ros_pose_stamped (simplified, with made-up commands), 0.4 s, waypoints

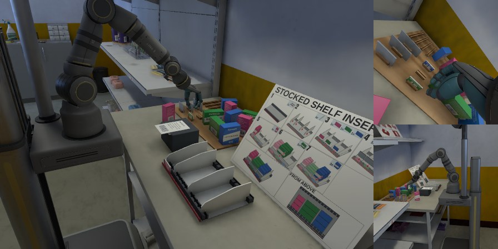R 514 38 86, 0 -1 -100, 100 1 0, 14, tips 13 26 105, 18 52 106, 4 53 105. Base. Camera 45 -867 495, 39 81 -44, 90 -43 3
pose: {position: {x: 0.5136, y: 0.0380, z: 0.0857}, orientation: {x: 0.705, y: 0.710, z: -0.005, w: 0.001}}
gripper: {position: 0.0136}
thumb: {thumb_x: 0.0128, thumb_y: 0.0263, thumb_z: 0.1046}
index: {index_x: 0.0178, index_y: 0.0524, index_z: 0.1056}
middle: {middle_x: 0.0039, middle_y: 0.0526, middle_z: 0.1052}
base: {forward: 0.0000, left: 0.0000, turn_left: 0.000}

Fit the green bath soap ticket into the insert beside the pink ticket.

pose: {position: {x: 0.5213, y: 0.0644, z: 0.0665}, orientation: {x: 0.706, y: 0.709, z: -0.001, w: 0.002}}
gripper: {position: 0.0140}
thumb: {thumb_x: 0.0128, thumb_y: 0.0264, thumb_z: 0.1046}
index: {index_x: 0.0177, index_y: 0.0525, index_z: 0.1056}
middle: {middle_x: 0.0039, middle_y: 0.0526, middle_z: 0.1051}
